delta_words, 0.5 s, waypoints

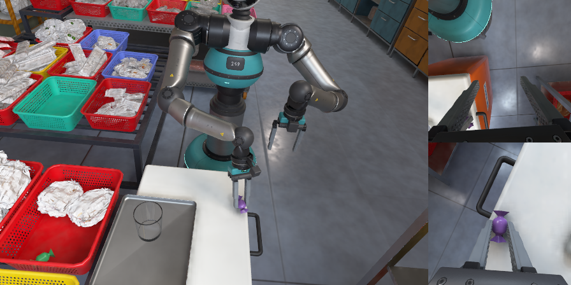R 155 733 588, 10 94 -33, -96 0 -29, 27. L 305 635 773, 0 100 0, 100 0 -3, 80. Camera 831, 6 63 77, 100 -9 0

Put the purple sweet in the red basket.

R left 61 up 51 near 3 tipnear 3 cw 5 tipleft 1 close 10
